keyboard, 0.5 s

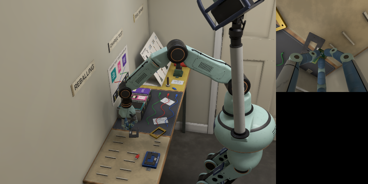R -128 1108 1375, -1 100 1, -100 -1 5, 14, tips 0 -13 146, 14 6 147, -15 7 147. Base. Camera 1958, -3 54 84, 100 6 0

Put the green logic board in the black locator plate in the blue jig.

> d53 r13 s95 e4 x14 middle -1 0 1
